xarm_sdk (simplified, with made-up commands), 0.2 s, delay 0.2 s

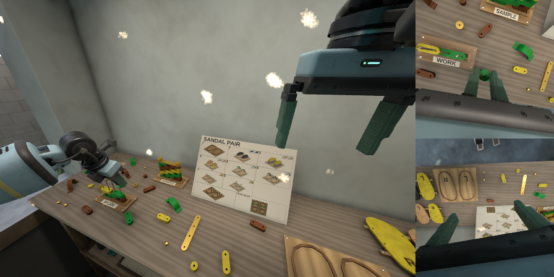R 412 -129 451, 0 0 -100, 0 100 0, 110. L 544 416 164, 32 -11 -94, -18 -98 5, 21. Base. Camera 194 15 549, 89 15 -43, 16 -99 0
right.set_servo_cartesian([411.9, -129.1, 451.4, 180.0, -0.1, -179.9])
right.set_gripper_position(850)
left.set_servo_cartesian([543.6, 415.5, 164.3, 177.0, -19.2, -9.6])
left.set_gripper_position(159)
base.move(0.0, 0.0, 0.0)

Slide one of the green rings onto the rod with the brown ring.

right.set_servo_cartesian([412.0, -129.1, 451.3, 180.0, -0.1, -179.9])
left.set_servo_cartesian([555.7, 472.0, 157.1, 177.0, -18.9, -9.7])
left.set_gripper_position(3)
base.move(0.0, 0.1, 0.0)
